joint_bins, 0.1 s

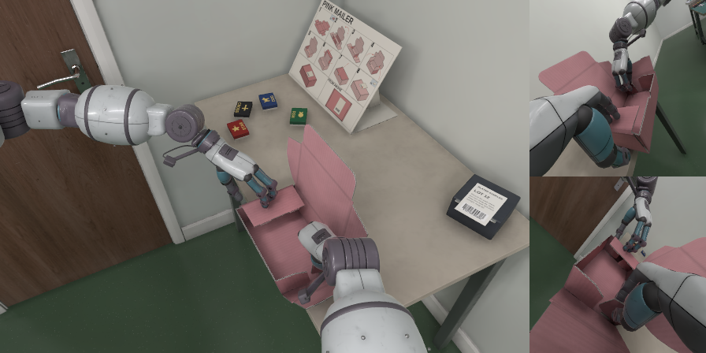R joints 102 48 -83 102 82 -43 -29, 757 -86 51, 25 1 -97, 24 97 7, 0, tips 20 47 152, 28 64 153, 3 63 154. L joints 102 59 -84 104 105 -35 -36, 733 154 85, 13 -23 -96, -40 88 -26, 66, tips 22 -15 153, 30 -101 155, 6 -102 153. Torso joints 392. Base. Camera 390 -424 864, 39 57 -72, 78 -62 -7

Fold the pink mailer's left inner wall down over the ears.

128 128 128 128 128 128 128 0 128 128 128 128 128 128 128 128 128 127 123 132 119 139 115 109 143 128 128 128 128 128 128 128 128 128 128 128 128 128
